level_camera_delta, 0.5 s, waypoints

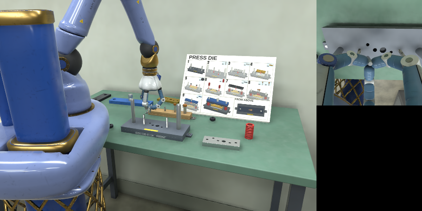R -42 380 1003, -2 100 0, 62 1 -78, 5, tips 0 -11 132, 7 8 132, -9 5 129. Base. Camera 469, -1 34 94, 100 3 0

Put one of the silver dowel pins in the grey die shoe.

R498539502500497500495t500504498i497495496m499500500
